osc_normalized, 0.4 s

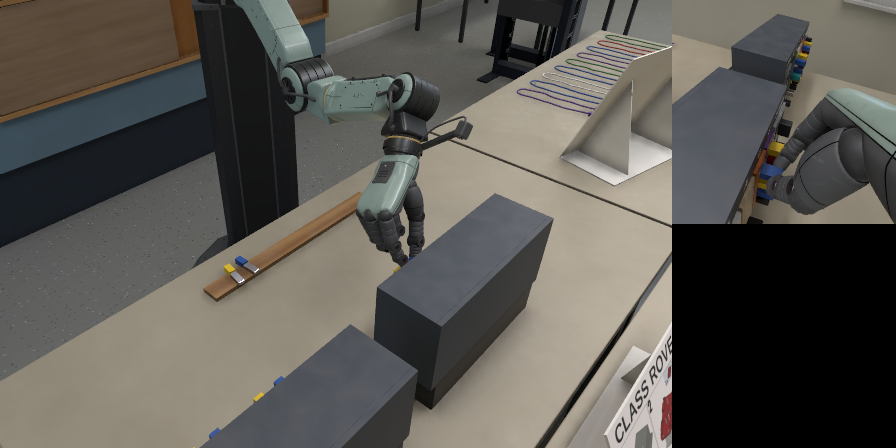R 814 280 167, 33 26 -91, 62 -79 0, 0, tips 20 42 148, 22 69 150, 8 54 76, -14 52 67. Base. Camera 1485 90 754, -79 8 -60, 11 99 0

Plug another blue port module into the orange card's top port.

[0.017, 0.018, -0.003, 0.000, 0.000, 0.000, 1.00, 0.000, 0.000, 0.000, 0.000, 0.000, 0.000, 0.000, 0.000, 0.000, 0.000, 0.000, 0.000, 0.000, 0.000, 0.000]
